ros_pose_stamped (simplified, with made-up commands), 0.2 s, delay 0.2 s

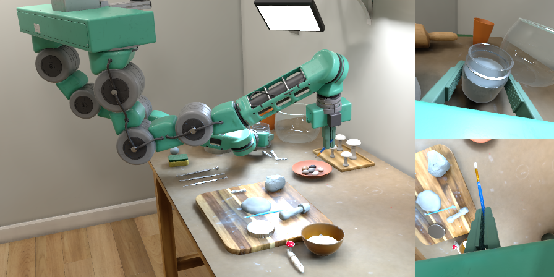R 459 -552 182, 14 10 -98, 92 -38 9, 3. L 652 -35 37, 81 53 -25, 55 -84 0, 77. Base. Camera -566 -1474 719, 53 78 -34, 82 -58 -6
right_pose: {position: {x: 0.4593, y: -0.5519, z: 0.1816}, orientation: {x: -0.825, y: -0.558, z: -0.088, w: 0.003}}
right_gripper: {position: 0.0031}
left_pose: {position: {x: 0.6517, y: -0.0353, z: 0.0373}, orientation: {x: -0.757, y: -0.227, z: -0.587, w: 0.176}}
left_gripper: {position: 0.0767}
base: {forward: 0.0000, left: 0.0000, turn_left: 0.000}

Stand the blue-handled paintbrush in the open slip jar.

right_pose: {position: {x: 0.5228, y: -0.4428, z: 0.1840}, orientation: {x: -0.789, y: -0.612, z: -0.054, w: -0.020}}
right_gripper: {position: 0.0000}
left_pose: {position: {x: 0.6520, y: -0.0352, z: 0.0373}, orientation: {x: -0.757, y: -0.227, z: -0.587, w: 0.175}}
left_gripper: {position: 0.0673}
base: {forward: 0.0000, left: 0.0001, turn_left: 0.000}
